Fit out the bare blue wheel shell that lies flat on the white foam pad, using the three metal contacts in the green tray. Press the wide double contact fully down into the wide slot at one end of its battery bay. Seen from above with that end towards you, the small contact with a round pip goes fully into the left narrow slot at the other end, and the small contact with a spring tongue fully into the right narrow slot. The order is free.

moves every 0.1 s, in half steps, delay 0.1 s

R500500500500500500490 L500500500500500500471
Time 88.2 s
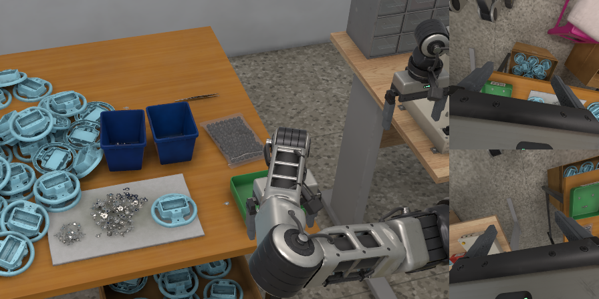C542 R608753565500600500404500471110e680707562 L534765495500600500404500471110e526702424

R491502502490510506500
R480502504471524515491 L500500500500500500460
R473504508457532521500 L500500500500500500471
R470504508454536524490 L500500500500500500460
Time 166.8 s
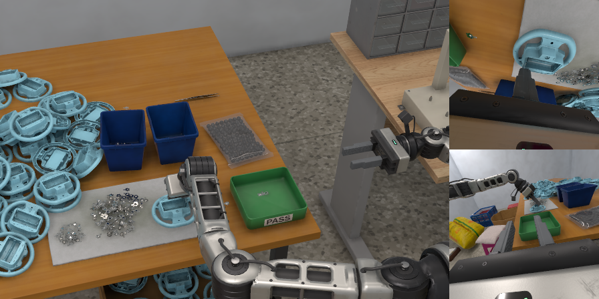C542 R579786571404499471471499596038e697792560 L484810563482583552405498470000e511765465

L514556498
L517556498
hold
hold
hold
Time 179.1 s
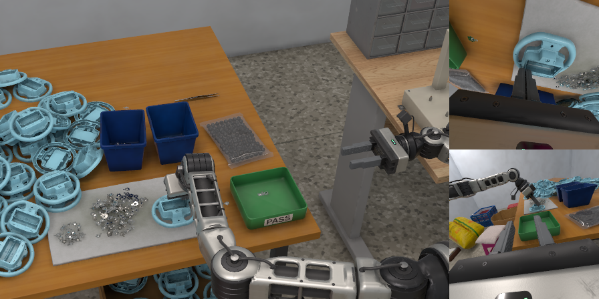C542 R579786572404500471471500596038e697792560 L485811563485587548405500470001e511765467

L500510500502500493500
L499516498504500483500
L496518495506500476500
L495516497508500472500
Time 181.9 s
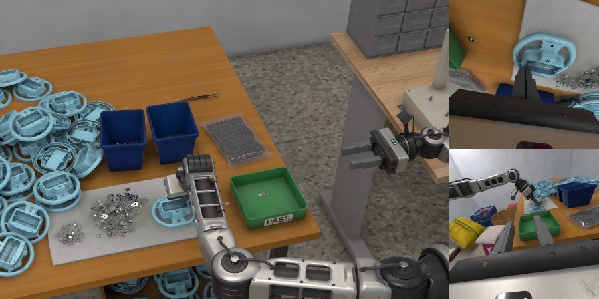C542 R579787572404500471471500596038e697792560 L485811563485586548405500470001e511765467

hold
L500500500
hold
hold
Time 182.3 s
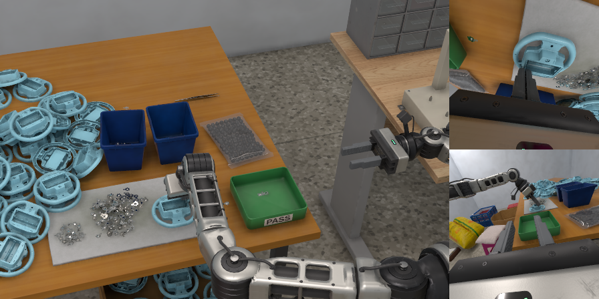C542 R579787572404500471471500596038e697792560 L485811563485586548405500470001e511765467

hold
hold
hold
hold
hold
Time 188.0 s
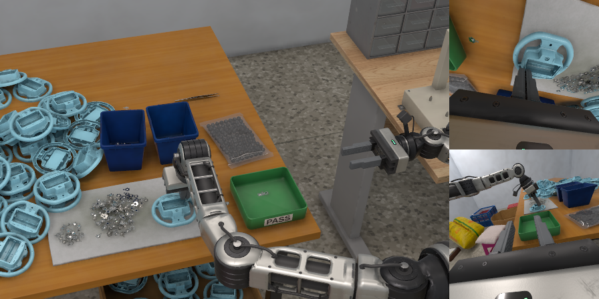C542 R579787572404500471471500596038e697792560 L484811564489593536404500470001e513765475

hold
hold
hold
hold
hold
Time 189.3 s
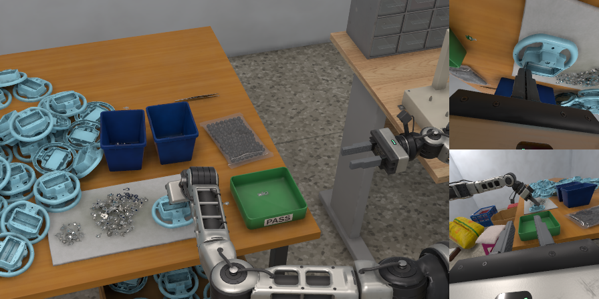C542 R579787572404500471471500596038e697792560 L485811563481579559405500470001e511766460

hold
hold
hold
hold
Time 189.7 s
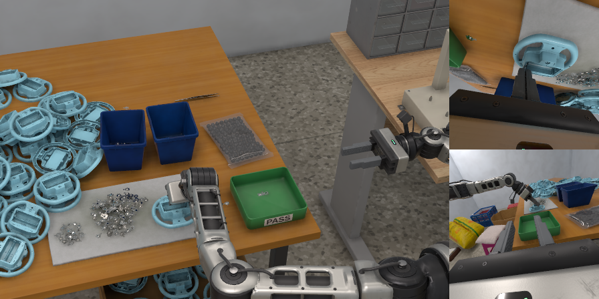C542 R579787572404500471471500596038e697792560 L485811563481579559405500470001e511766460

hold
hold
hold
L500504500497500500500
L498504501485500495500e500490527
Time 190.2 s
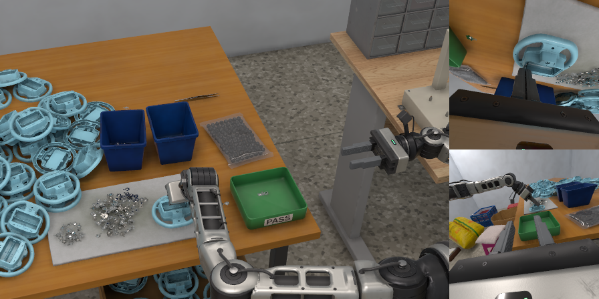C542 R579787572404500471471500596038e697792560 L485811563481579558405500470001e511766460

L498504504471500491500
L498504507465500491500
L500504506468500491500
L500502500493500498500
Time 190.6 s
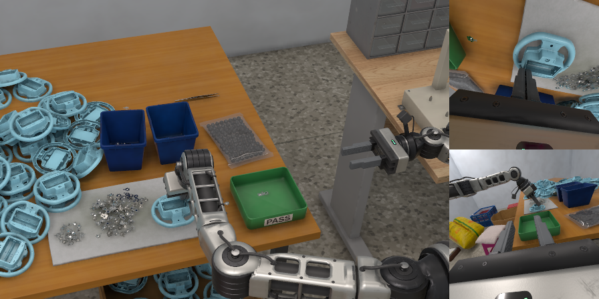C542 R579787572404500471471500596038e697792560 L484811563486590542405500470001e512764469

L500500497521500506500
L499500493533500511500
L502500496530500511500
L502500499507500502500
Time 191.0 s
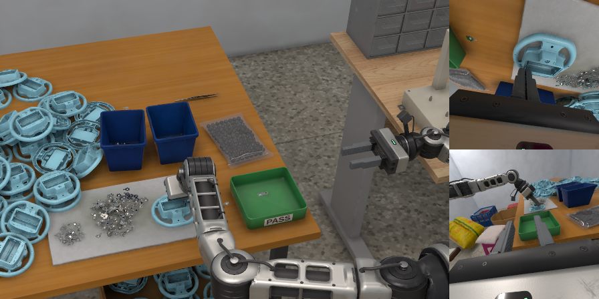C542 R579787572404500471471500596038e697792560 L484811563483583553405499470001e511765465

L500500503483500493500
L500500506481500493500
hold
hold
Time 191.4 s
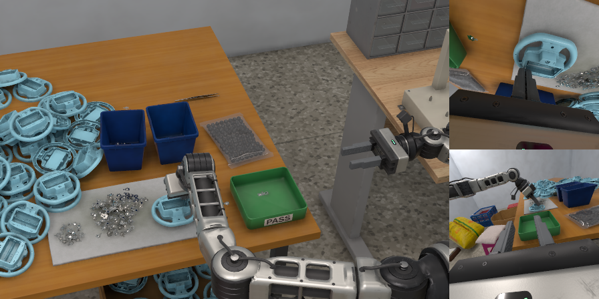C542 R579787572404500471471500596038e697792560 L484811563485587548405500470001e511765467

L500502500
hold
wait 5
L500504500503500500500
L502506499504500499500
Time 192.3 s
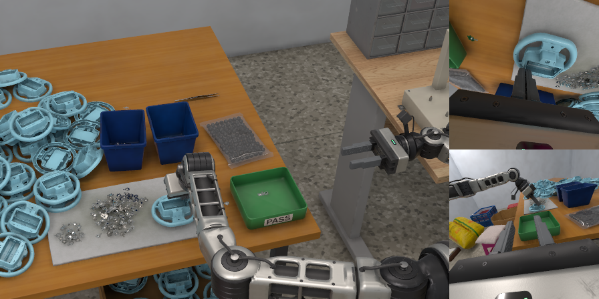C542 R579787572404500471471500596038e697792560 L485811563485587548405500470001e511765467

L499506498504500489500
L497504500503500476500
L494504500505500472500
L496504498506500476500
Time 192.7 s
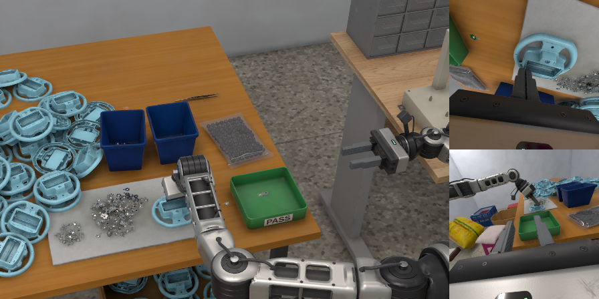C542 R579787572404500471471500596038e697792560 L484811563494586551405511470001e511766467

L500504500500500494500
L501504502495500515500
L504504502490500528500
L504504502489500530500
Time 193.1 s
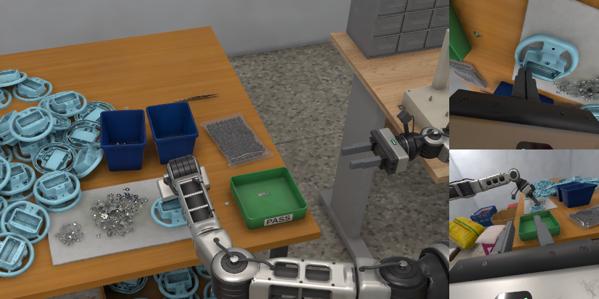C542 R579787572404500471471500596038e697792560 L484811563495586551405512470001e511766467

L507504502488500532500
L507504502491500529500
L504504502495502512500
L500506500501502492500
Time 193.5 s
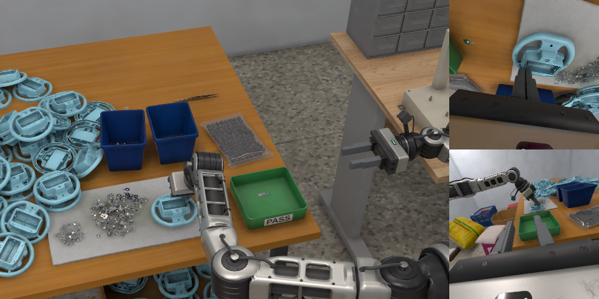C542 R579787572404500471471500596038e697792560 L485811563474585545406487470001e511765467

L497506500506500476500
L496504498511500467500
L496504498509500465500
L494504500509500471500
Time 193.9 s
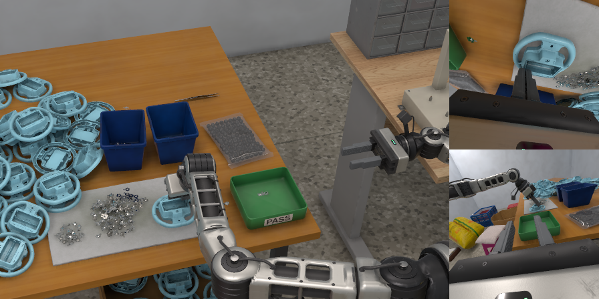C542 R579787572404500471471500596038e698792560 L484811563490586550405506470001e511766467

L497504500
L497504500498500501500
L503504500493500517500
L504504502490500528500e500488497
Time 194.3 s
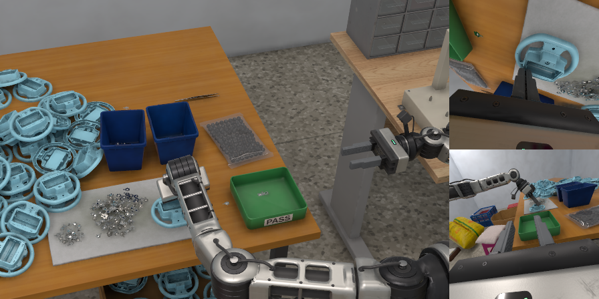C542 R579787572404500471471500596038e697792560 L484811563497586552406514471001e511766467

L507504502489500533500
L505504503489500530500
L504504502493500519500
hold
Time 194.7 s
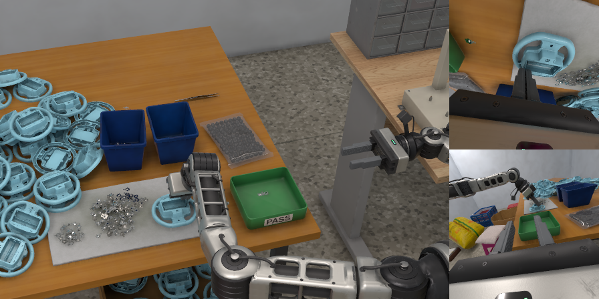C542 R579787572404500471471500596038e697792560 L485811563478586546405492470001e511764467

L498504501504500489500
L497504500508500472500
L496504498509500465500
L495502497511500467500
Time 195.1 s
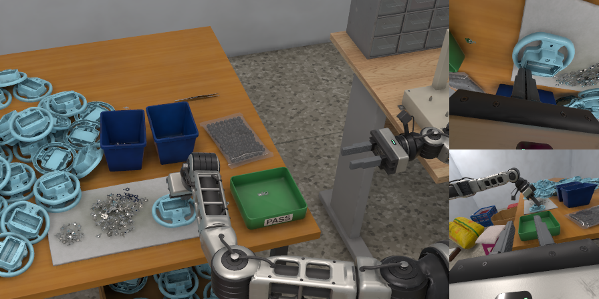C542 R579787572404500471471500596038e697792560 L485811563487587548405502470001e511765467

L494502500507500475500
hold
L501504502498500507500
L504504502491500523500
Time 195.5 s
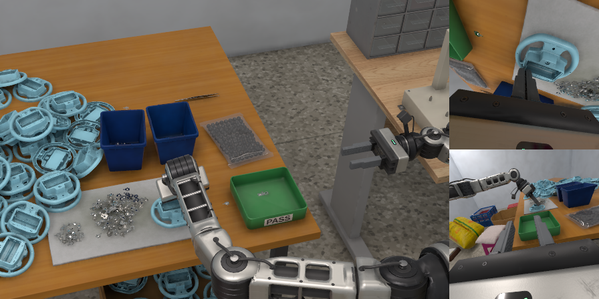C542 R579787572404500471471500596038e697792560 L484811563499586552406516470001e511766467

L507504502489500533500
L507502502489500533500
L504502502491500529500
L503504503493500522500
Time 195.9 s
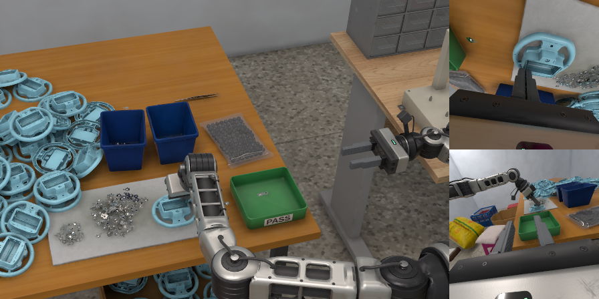C542 R579787572404500471471500596038e697792560 L485811563478586546405492470001e511765467

L501506502498500501500
L497506500504502480500
L496502498507502478500
L497498500505500485500
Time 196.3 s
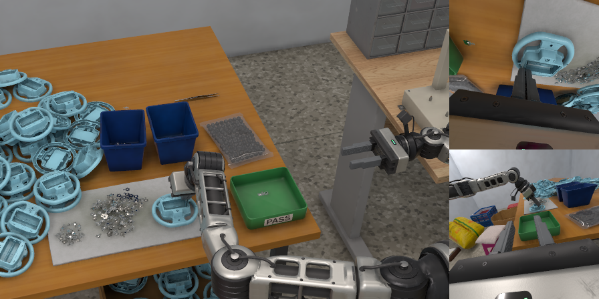C542 R579787572404500471471500596038e697792560 L485811563479586546405493470001e511765467

hold
hold
hold
hold
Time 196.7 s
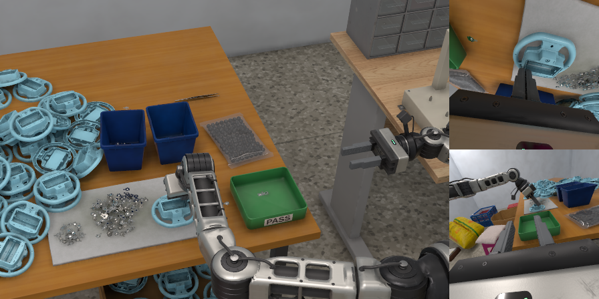C542 R579787572404500471471500596038e697792560 L484811563485587548405500470001e511765467

hold
hold
hold
hold
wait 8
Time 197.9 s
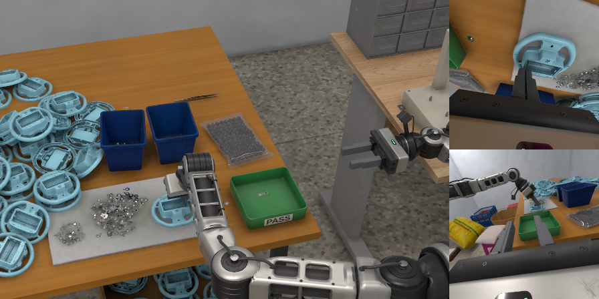C542 R579787572404500471471500596038e697792560 L484811563485587548405500470001e511765467

hold
hold
hold
hold
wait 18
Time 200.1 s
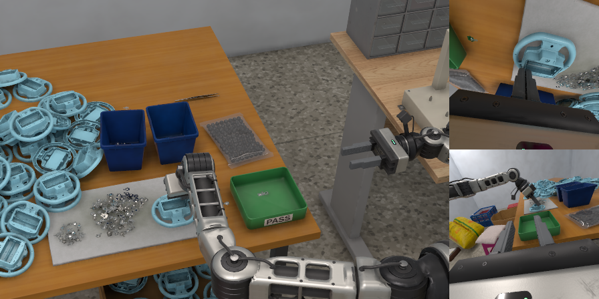C542 R579787572404500471471500596038e697792560 L484811563485587548405500470001e511765467

hold
hold
hold
hold
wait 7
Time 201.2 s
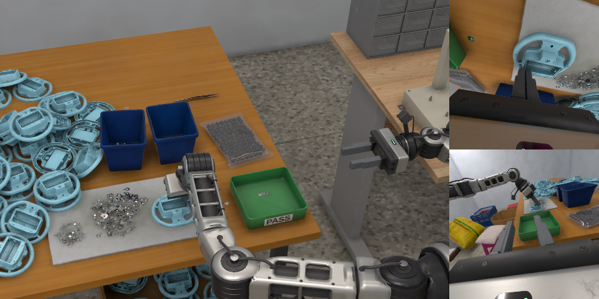C542 R579787572404500471471500596038e697792560 L484811563485587548405500470001e511765467

hold
hold
hold
hold
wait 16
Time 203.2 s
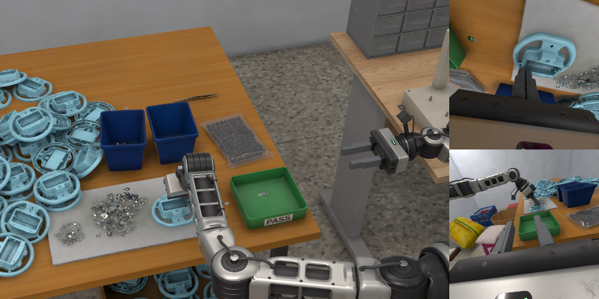C542 R579787572404500471471500596038e697792560 L484811563485587548405500470001e511765467

hold
hold
hold
hold
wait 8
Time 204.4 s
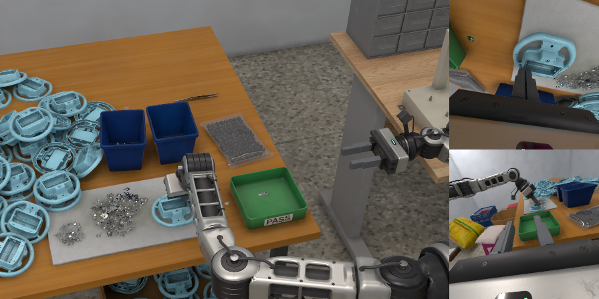C542 R579787572404500471471500596038e697792560 L484811563485587548405500470001e511765467

hold
hold
hold
hold
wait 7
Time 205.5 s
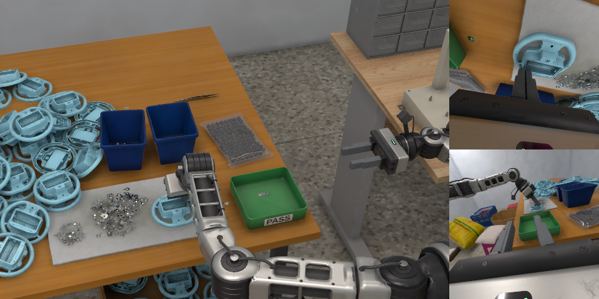C542 R579787572404500471471500596038e697792560 L484811563485587548405500470001e511765467

hold
hold
hold
hold
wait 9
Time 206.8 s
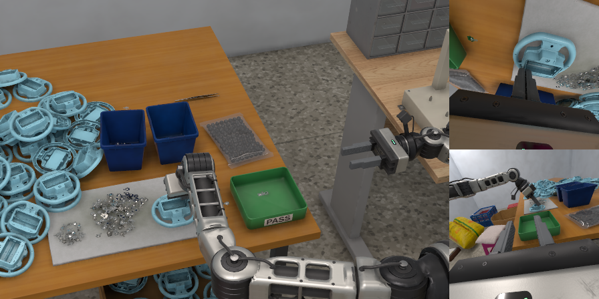C542 R579787572404500471471500596038e697792560 L484811563485587548405500470001e511765467

hold
hold
hold
hold
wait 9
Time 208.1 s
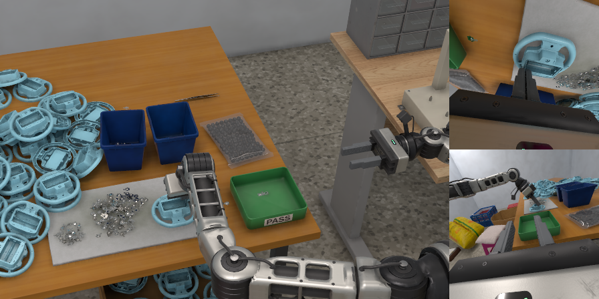C542 R579787572404500471471500596038e697792560 L484811563485587548405500470001e511765467

hold
hold
hold
hold
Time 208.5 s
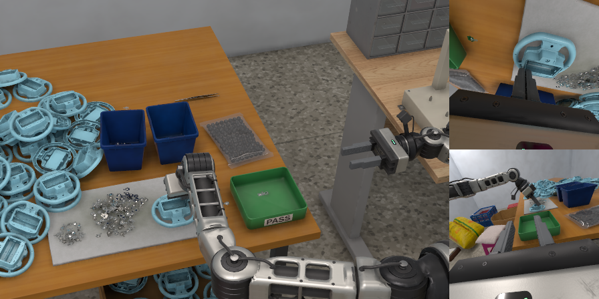C542 R579787572404500471471500596038e697792560 L484811563485587548405500470001e511765467

hold
hold
hold
hold
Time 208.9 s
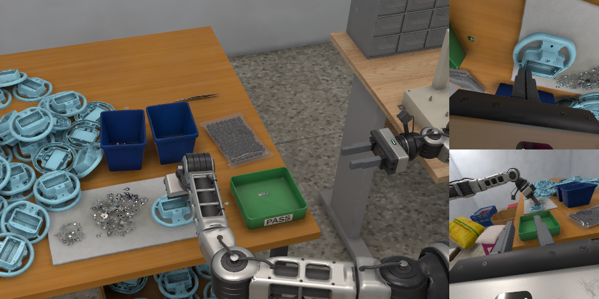C542 R579787572404500471471500596038e697792560 L484811563485587548405500470001e511765467

hold
hold
hold
hold
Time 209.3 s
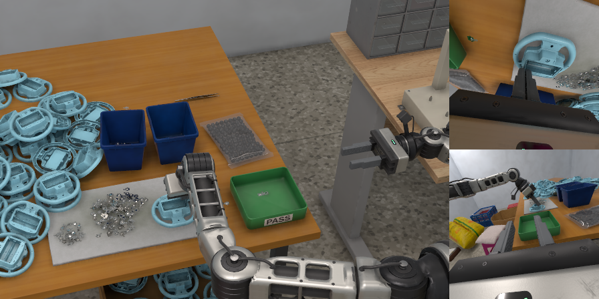C542 R579787572404500471471500596038e697792560 L484811563485587548405500470001e511765467

hold
hold
hold
hold
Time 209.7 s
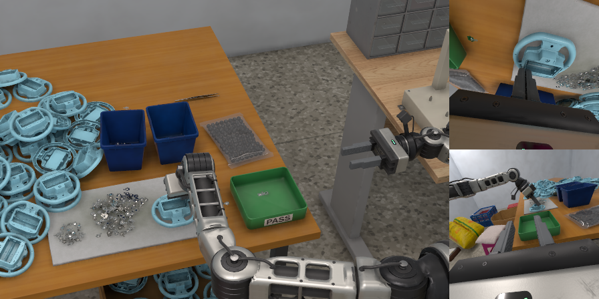C542 R579787572404500471471500596038e697792560 L484811563485587548405500470001e511765467

hold
hold
hold
hold
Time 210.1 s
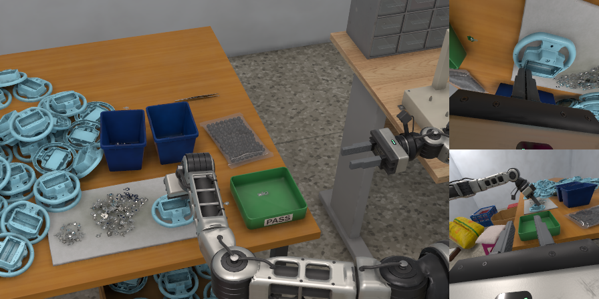C542 R579787572404500471471500596038e697792560 L484811563485587548405500470001e511765467

hold
hold
hold
hold
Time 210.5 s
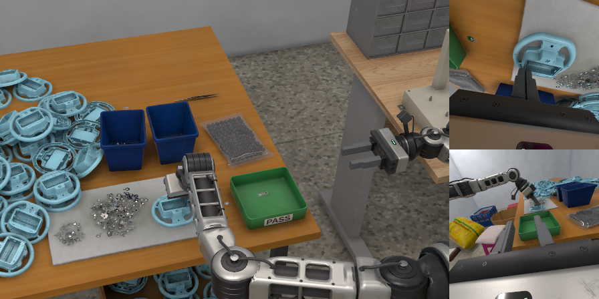C542 R579787572404500471471500596038e697792560 L484811563485587548405500470001e511765467

hold
hold
hold
hold
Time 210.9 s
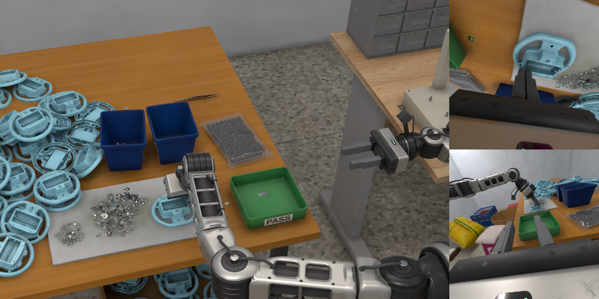C542 R579787572404500471471500596038e697792560 L484811563485587548405500470001e511765467

hold
hold
hold
hold
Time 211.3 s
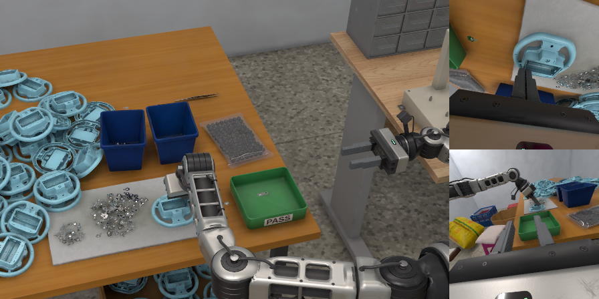C542 R579787572404500471471500596038e697792560 L484811563485587548405500470001e511765467

hold
hold
hold
hold
hold
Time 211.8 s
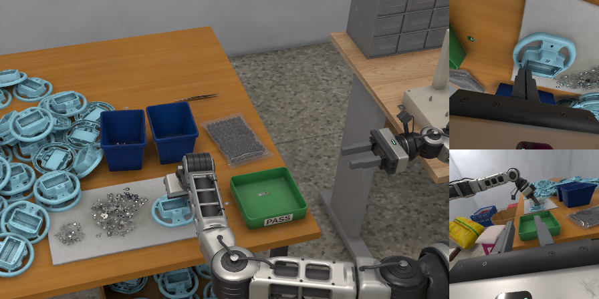C542 R579787572404500471471500596038e697792560 L484811563485587548405500470001e511765467

hold
hold
hold
hold
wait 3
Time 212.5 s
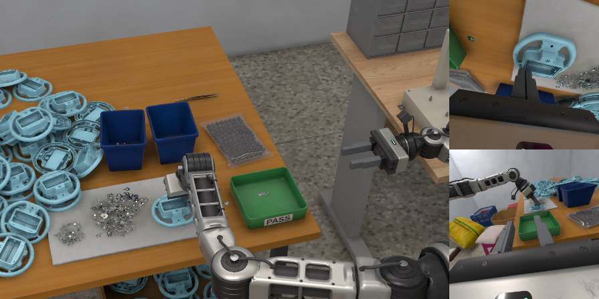C542 R579787572404500471471500596038e697792560 L484811563485587548405500470001e511765467

hold
hold
hold
hold
hold
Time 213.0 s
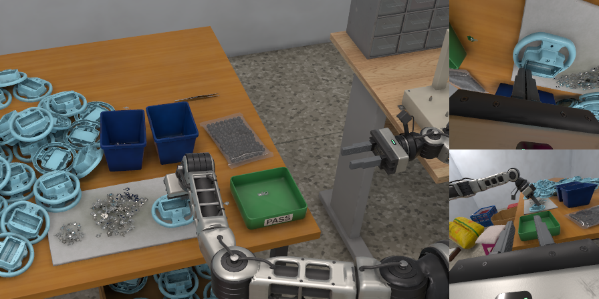C542 R579787572404500471471500596038e697792560 L484811563485587548405500470001e511765467

hold
hold
hold
hold
hold
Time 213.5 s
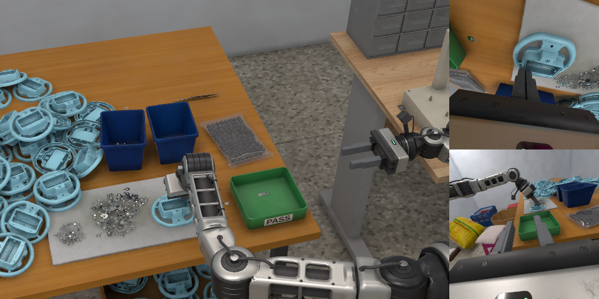C542 R579787572404500471471500596038e697792560 L484811563485587548405500470001e511765467

hold
hold
hold
hold
L500500500500500500512
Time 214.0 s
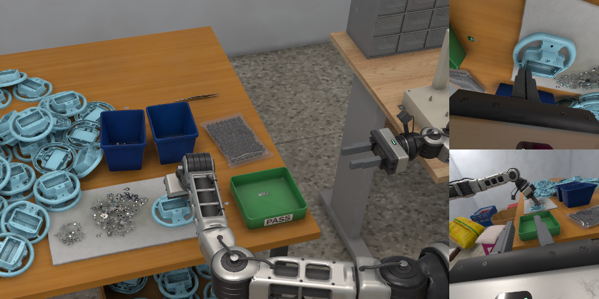C542 R579787572404500471471500596038e697792560 L484811563485587548405500470001e511765467

hold
hold
hold
L500500500499500498500
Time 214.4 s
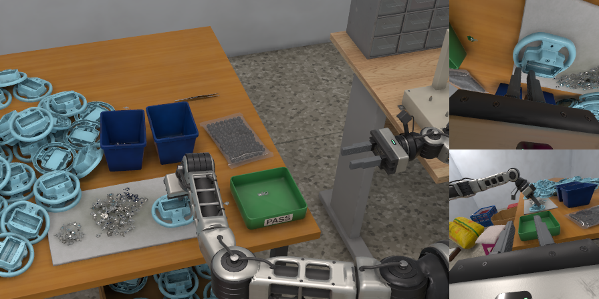C542 R579787572404500471471500596038e697792560 L484811563485587548405500470013e511765467

L502498499496500498500
L500498497490500498500
L500500497479500494500
L500504497471500491500e509486556
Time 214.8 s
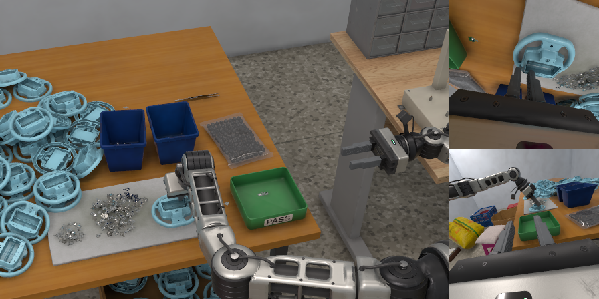C542 R579787572404500471471500596038e697792560 L484811563486589543405500470013e512765471

L502504496467500489500
L500502494467500489500
L503506495468500491500
L502504496472500492500
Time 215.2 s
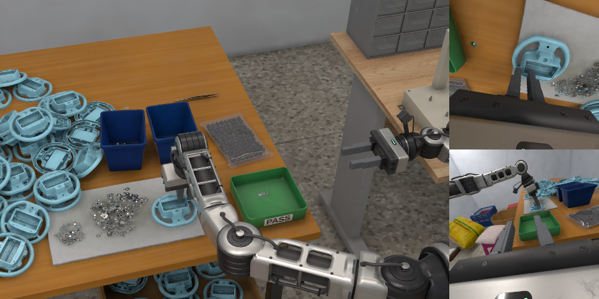C542 R579787572404500471471500596038e697792560 L485812562494598520405501470013e516762486

L500502497483500496500
hold
hold
L500500500500500500487
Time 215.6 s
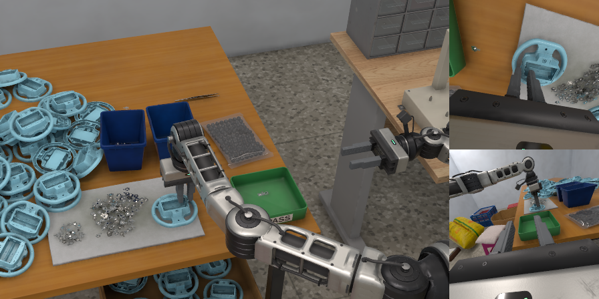C542 R579787572404500471471500596038e697792560 L485812561497599510405500470013e518762491

hold
hold
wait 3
L500502500
L500506500
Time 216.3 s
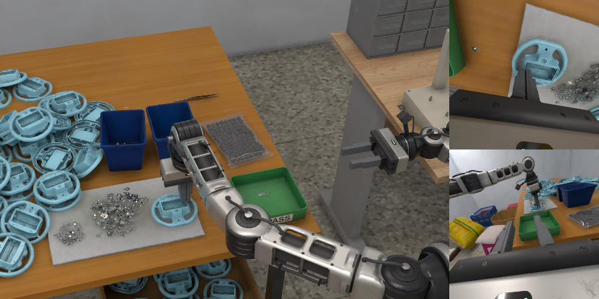C542 R579787572404500471471500596038e697792560 L485812561497599510405500470001e518762491

L500508500
L502510499
L500508500504500502500
L500508500511500504500
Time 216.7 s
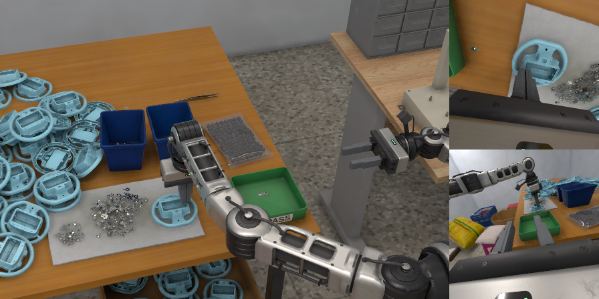C542 R579787572404500471471500596038e697792560 L485812561497599510405500470001e518762491

L499508498514500504500
L499508498514500504500
L500508500512500505500
L500506500512500505500
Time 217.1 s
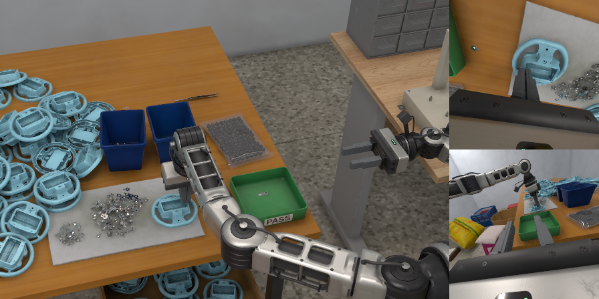C542 R579787572404500471471500596038e697792560 L485812561494598520405500470001e515763483

L499508498514500504500
L499508498514500504500
L499508498514500504500
L500508500512500505500
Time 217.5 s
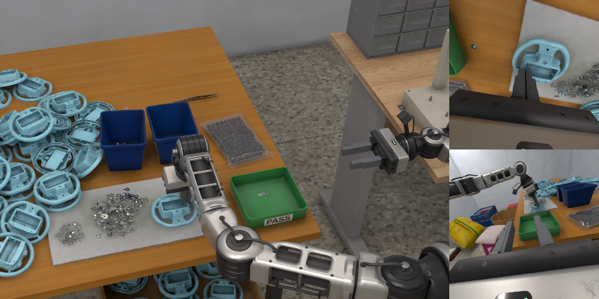C542 R579787572404500471471500596038e697792560 L485812561491596528405500470001e513764478

L500508500508500503500
hold
hold
hold
